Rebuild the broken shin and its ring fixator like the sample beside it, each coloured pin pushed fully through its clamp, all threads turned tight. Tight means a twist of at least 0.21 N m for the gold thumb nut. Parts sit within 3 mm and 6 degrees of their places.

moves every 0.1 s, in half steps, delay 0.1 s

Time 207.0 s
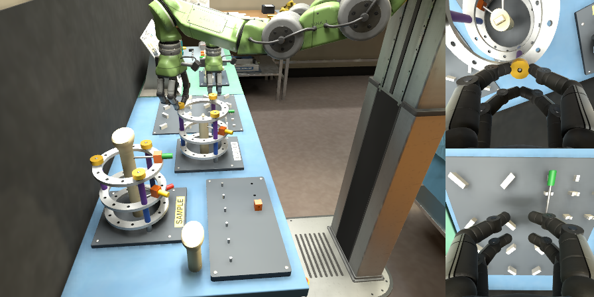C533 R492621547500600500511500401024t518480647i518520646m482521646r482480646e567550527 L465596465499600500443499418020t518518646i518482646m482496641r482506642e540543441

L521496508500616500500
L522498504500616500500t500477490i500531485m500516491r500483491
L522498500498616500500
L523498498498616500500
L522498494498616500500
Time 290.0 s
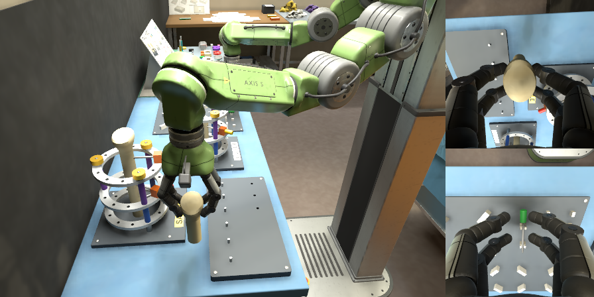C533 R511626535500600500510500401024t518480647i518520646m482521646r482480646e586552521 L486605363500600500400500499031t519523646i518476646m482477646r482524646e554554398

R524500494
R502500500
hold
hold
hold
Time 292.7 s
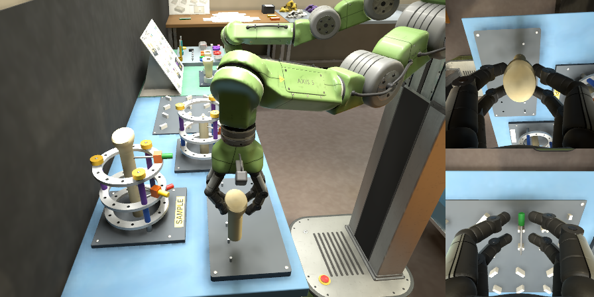C533 R511626535500600500510500401024t518480647i518520646m482521646r482480646e587551526 L508605364500600500400500499032t518524646i518476646m482477646r482524646e576554400

R500498502
hold
hold
hold
hold
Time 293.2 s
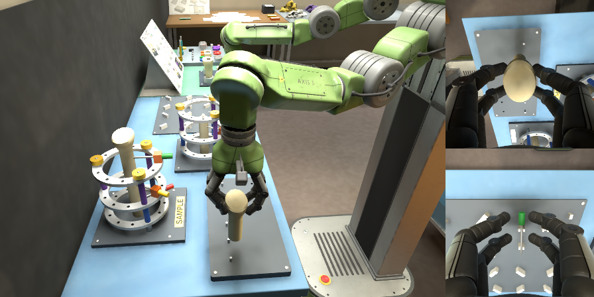C533 R511626535500600500510500401024t518480647i518520646m482521646r482480646e587551526 L508605364500600500400500499032t518524646i518476646m482477646r482524646e576554400

R514502501e506492499 L503480505e498484502
R525506499 L500464512
R522516500 L492446539
R512526500 L490442571
R504516503 L482438592t500491497i501515495m501512496r501487496
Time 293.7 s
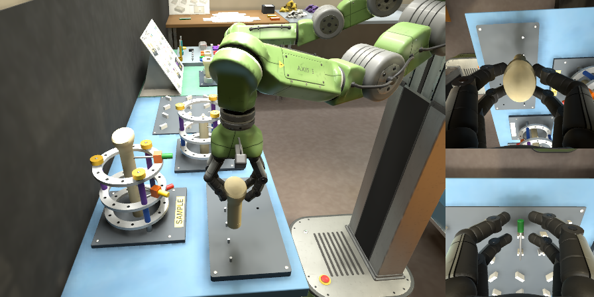C533 R514629535500600500510500401024t518480647i518520646m482521646r482480646e590551525 L506596372499600500400499499032t518524646i518476646m482477646r482524646e576550403

L480446602t500489497i501517495m501514496r501485495
L479452606500498498500t500488497i501519494m501516495r501483495
L479456606t500487496m501517494r501482494
R502498498 L479458606m501517494r501482494
L481460606t500490497i501516495m501514496r501485496
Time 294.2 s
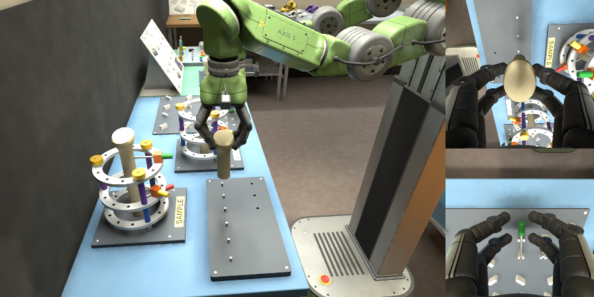C533 R514630535500600500510500401024t518480647i518520646m482521646r482480646e590552525 L500584398500600499400500498031t518523646i518476646m482477646r482524646e573544414

Re498502500 L481460606502500500500t500491498i501514496m501512497r501487497e484458540
L479460606t500492498i501513496m501511497r501488497
L479460606502498500500i501513496m501511497r501488496
L479462606t500491497i501513496m501511497
L480458604i501513496m501511497
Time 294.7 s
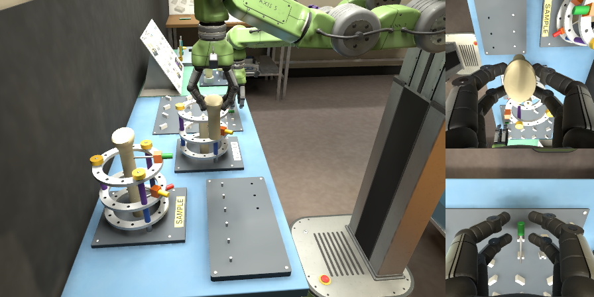C533 R514630535500600500510500401024t518480647i518520646m482521646r482480646e590552525 L494574426500600499400500497032t518524646i518476646m482477646r482524646e569534425

L482460604i501513496m501511497r501488496
L481464606
L479468606
L479476608502498500500i501515496m501512497r501487496
L480492602r501487496
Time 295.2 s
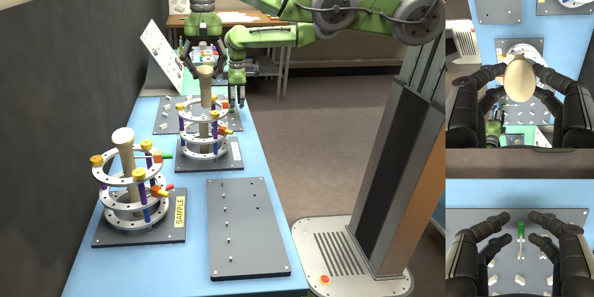C533 R514630535500600500510500401024t518480647i518520646m482521646r482480646e590552525 L488566454500600500400500497032t519523646i518476646m482477646r482524646e561523437

L488536571t500489497i501517495m501514496r501485496
L495572534t500488496i501519494m501516495r501483495
L501578506t500487495i501520493m501517494r501482494
L503554496i501520493m501517494r501482494
L505528495i501520493m501517494r501482494
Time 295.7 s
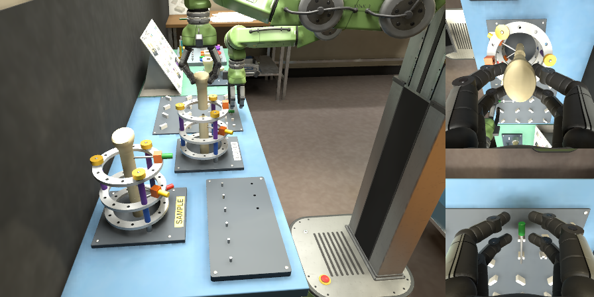C533 R514630535500600500510500401024t518480647i518520646m482521646r482480646e590552525 L486579464501600500400501496031t519523646i518476646m482477646r482524646e559529442

Lt499492498i501513496m501511497r501488497
Li501513496m501511497r501488497
Li501513496m501511497r501488497
Li501513496m501511497r501488496
hold
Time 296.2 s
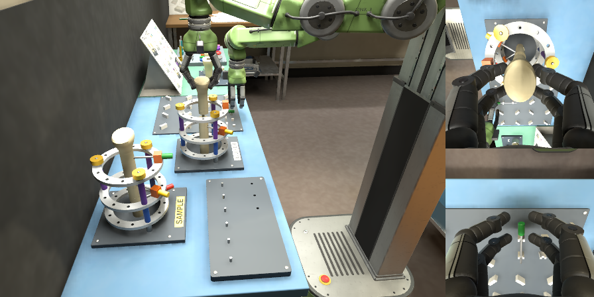C533 R514630535500600500510500401024t518480647i518520646m482521646r482480646e590552525 L486581464500600500400500496032t518524646i518476646m482477646r482524646e560530442

L503498494
L503498493
hold
hold
hold
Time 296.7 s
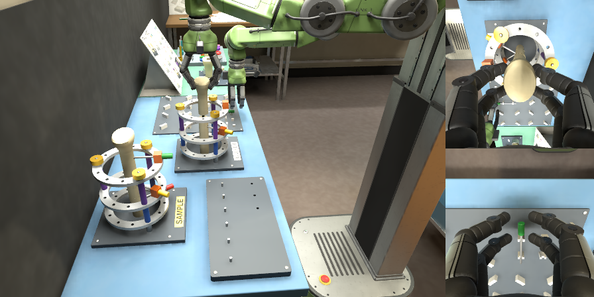C533 R514630535500600500510500401024t518480647i518520646m482521646r482480646e590552525 L486581463500600500400500496032t518524646i518476646m482477646r482524646e560530442

L502500500
L502504500
L502508500
L502510498
L502508498
L504508499
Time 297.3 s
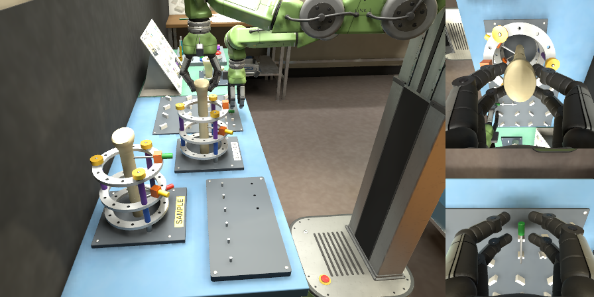C533 R514630535500600500510500401024t518480647i518520646m482521646r482480646e590552525 L486583463500600500400500496032t518524646i518476646m482477646r482524646e560531442

L504508499
L502510498
L502506498
hold
Lt500491497
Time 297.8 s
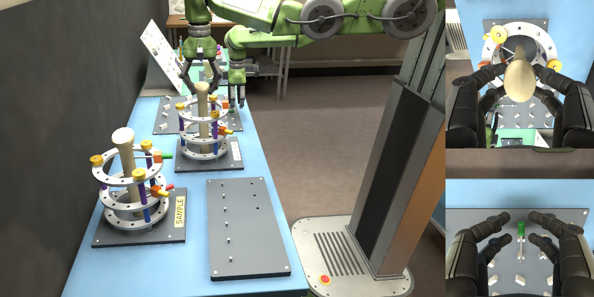C533 R514630535500600500510500401024t518480647i518520646m482521646r482480646e590552525 L486585464500600500400500496032t518524646i518476646m482477646r482524646e560532442

hold
hold
R501512496502504500500 Lt500496499i500507499m500506499r500494499
R501524494502506500500 L502498498t500501500i500501500m500501500r500500501
R501530494 Li500499500m500499500r500501500
R501528496500502500500t500503500i500498500m500498500r500502500 Lt500502500i500499500m500498500r500501500
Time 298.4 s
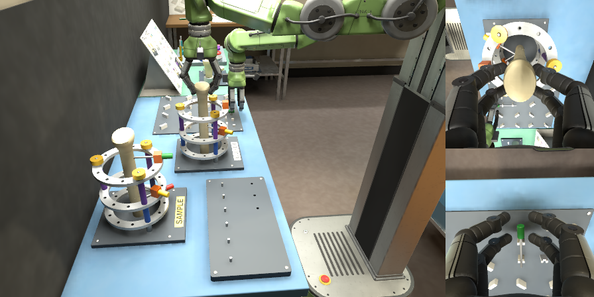C533 R514634535500600500507500400024t518480647i518520646m482521646r482480646e589553525 L486584464500600500400500496034t518525646i518475647m482476647r482526647e560532442

R502520498t500505500i500496500m500496500r500504500 Lt500502500i500498500m500498500r500502500
R502510498t500505500i500496500m500496500r500504500 Lt500503500i500497500m500497500r500503500
Rt500505500i500496500m500496500r500504500 Lt500508500i500491500m500491500r500509500
Rt500505500i500496500m500496500r500504500 Lt500509500i500491500m500490500r500509500
Rt500505500i500496500m500496500r500504500
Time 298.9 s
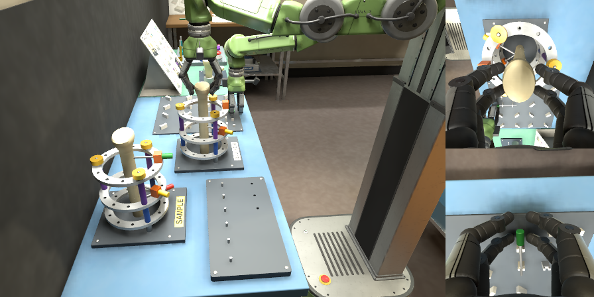C533 R514637535500600500507500400012t518487647i518515646m482516646r482485646e588554525 L486585464500600500400500496049t518533646i518468647m482468647r482532646e560532442

Rt500505500i500495500m500496500r500504500
Rt500505500i500495500m500496500r500505500
Rt500505500i500495500m500501500r500500501
Rt500505500i500495500m500501500r500499500
Ri500495500
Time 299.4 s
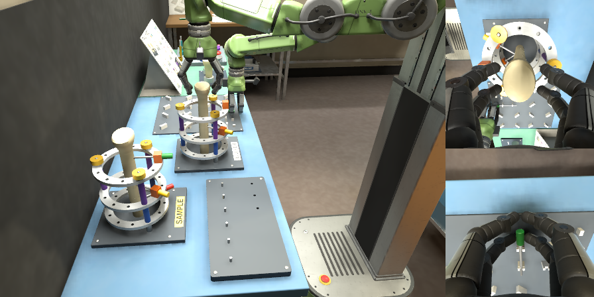C533 R514637535500600500507500400000t518494647i518509647m482514647r482486647e588554525 L486585464500600500400500496055t518536646i518464647m482464647r482536646e560532442

Rt500501499i500499499m500498499r500504498
Rt500505497i500493496m500491497r500510496
Rt500504498i500495497m500493498r500508498
Ri500495498
R502490498 L503492496
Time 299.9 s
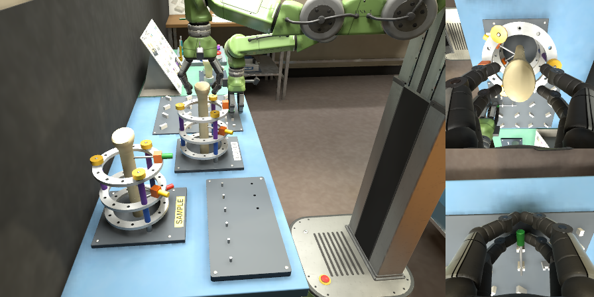C533 R514637535500600500507500400000t518495646i518508646m482514647r482488647e588554525 L486585464500600500400500496055t518536646i518464647m482464647r482536646e560532442

R503474496 L503476496
R504456480 L503460493500494500500t500505500i500495500m500495500r500505500
R505440452 L508450479500484500500t500507500i500493500m500493500r500507500
R507432424500500502500 L510454459500474500500m500493500
R506434405 L513470441502466500500i500496500r500504500
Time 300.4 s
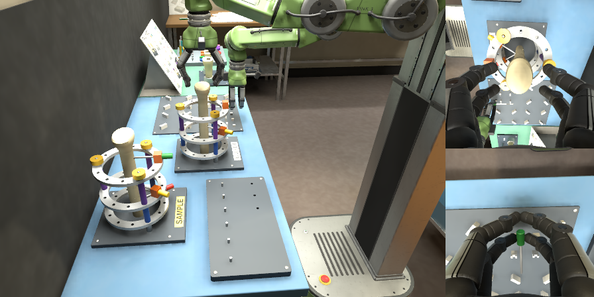C533 R515625526499600500507500400000t518495646i518508646m482514647r482489647e592551523 L487576460500600500401500486067t518542646i518459647m482459647r482541646e560528440

R512444396 L513488431502464500500
R516450395500500500500 L514498427502462500500
R524454397500500502500 L514502429502462500500
R536454399e521494484 L513504431502462500500
R549456404t500503499i500496499e527506487 L513506431502462500500
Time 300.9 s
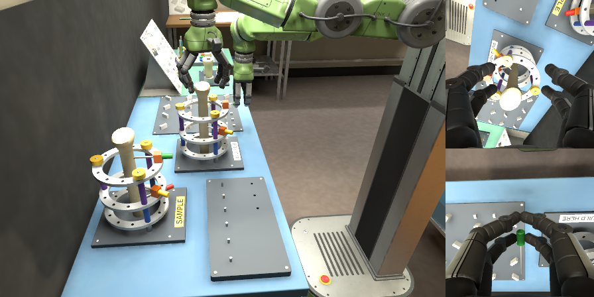C533 R520613500497600501507501400000t518495646i518508646m482514647r482489647e597546518 L490575442499600502411500454069t518543646i518457647m482457647r482543646e565529431

R559458408498500500500e530508492 L513508431502462500500
R566458413i500496498e530506494 L513508431502464500500
R569458416498500500500t500502498e527504495 L513508431500464502500
R564460415498500502500e516502493 L516510430500462502500
R550458410e499498484 L513510431500462502500
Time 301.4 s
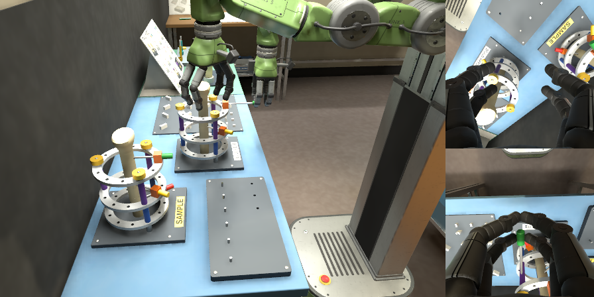C533 R536602478496600501507501400000t518495646i518508646m482514647r482489647e604548516 L493577424497600503432500427069t518543646i518457647m482457647r482543646e570532423

R527466424e482494476 L513510431502462500500
R493478454e470492474 L513512433502464500500
R477492481e471494480 L513512433500464502500
R482498497e483498491 L513512433500462502500
Re494502497 L513510433500462502500
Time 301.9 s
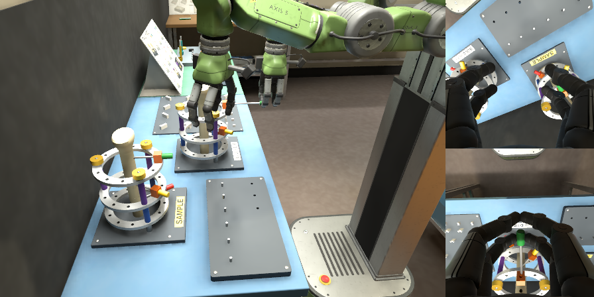C533 R536597466496600500507501400000t518495646i518507646m482514647r482489647e600546512 L496581406494600503460500408069t518543646i518457647m482457647r482543646e574535416

L515514434500462502500
L515516436500464502500
L515520436500464502500
Ri500497499 L511528441500464502500
L510536447499464504500
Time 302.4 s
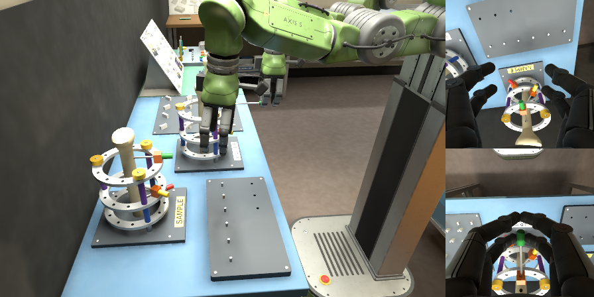C533 R536597467496600500507500400000t518495646i518507646m482514647r482489647e600547512 L499586389492600501492500400069t518543646i518457647m482457647r482543646e576537410

L508538461500470502500
L506536481498480502500
L503524496
L503512505
L502500502500500500500
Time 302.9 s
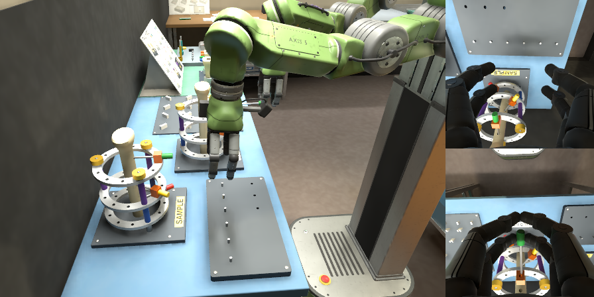C533 R536597466496600500507500400000t518495646i518508646m482514647r482489647e600547512 L500594383491600499507500400069t518543646i518457647m482457647r482543646e578541409

L502498502
hold
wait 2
R501500504 L503498505
hold
R503500505 L501498504
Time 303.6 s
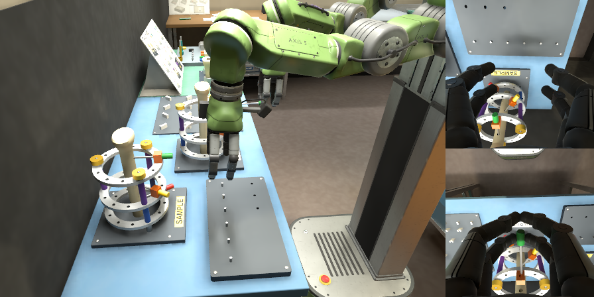C533 R535597467496600500507500400000t518495646i518508646m482514647r482489647e600547512 L500594384491600499508500400069t518543646i518457647m482457647r482543646e578541409

hold
L502498502
hold
R496498499
R490498500500500498500
R486498499
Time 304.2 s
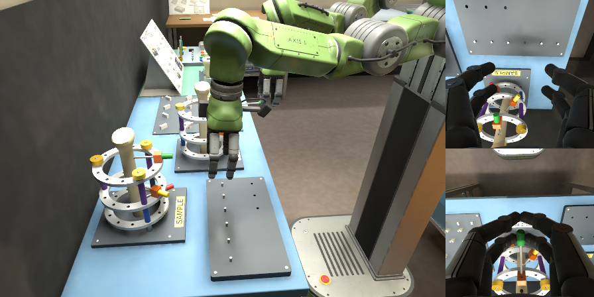C533 R535597467496600500507500400000t518495646i518508646m482514647r482489647e599547511 L500594384491600499508500400069t518543646i518457647m482457647r482543646e578541409

R484498499
R482498500
R475498501
R467500500
R456498497
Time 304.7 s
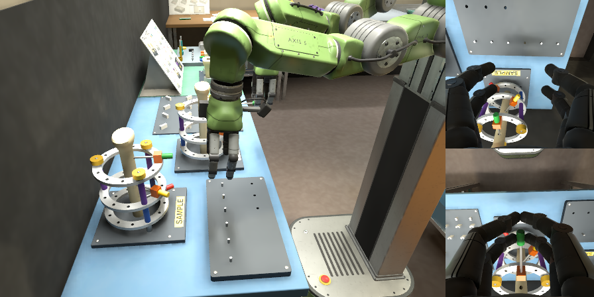C533 R529597466497600500507500400000t518495646i518508646m482514647r482489647e594546508 L499594384491600499508500400069t518543646i518457647m482457647r482543646e578541409

R457498500
R464498499
R471498501
R473498501
R471498501
